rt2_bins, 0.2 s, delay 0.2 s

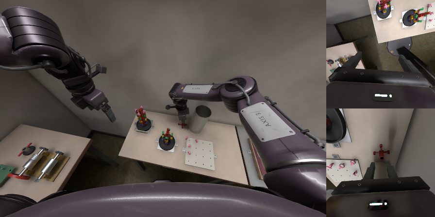R 559 -155 89, -2 -23 -97, 100 -7 0, 33. L 394 241 404, 0 0 -100, -50 -87 0, 110. Base. Camera 133 0 755, 62 -1 -78, -2 -100 0

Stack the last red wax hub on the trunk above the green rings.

0 128 128 127 128 127 128 178 128 128 128 128 128 128 0 128 128 128
